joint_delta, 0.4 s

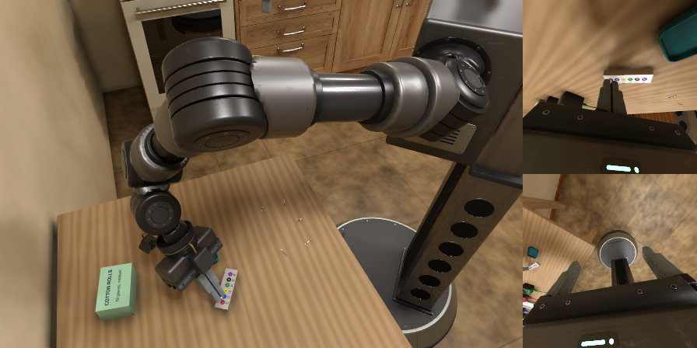R joints 147 -3 -120 91 -53 57 -172, 457 1 361, 0 0 -100, 0 -100 0, 110. L joints -59 133 11 96 -64 29 -69, 337 566 40, -51 10 -86, -17 -98 -1, 1. Torso joints 667. Camera 128 812 691, 29 -63 -73, -91 -41 -1

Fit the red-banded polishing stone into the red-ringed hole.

L497500501501502498503499
